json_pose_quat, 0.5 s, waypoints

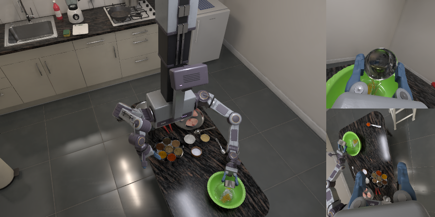R 402 -294 1239, 28 27 -92, 4 -96 -28, 72. L 577 143 965, 77 -63 6, -63 -77 0, 69. Base. Camera 938 -471 2305, -60 27 -76, 39 92 1
{"right": {"position": [0.402, -0.294, 1.239], "rotation": [0.140, -0.980, 0.002, -0.143], "gripper": 0.072}, "left": {"position": [0.577, 0.143, 0.965], "rotation": [0.244, 0.647, -0.231, 0.685], "gripper": 0.069}, "base": [0.000, 0.000, 0.000]}

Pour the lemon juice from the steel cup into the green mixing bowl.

{"right": {"position": [0.402, -0.293, 1.239]}, "left": {"position": [0.572, 0.145, 0.999], "rotation": [0.281, 0.514, -0.183, 0.790], "gripper": 0.059}}
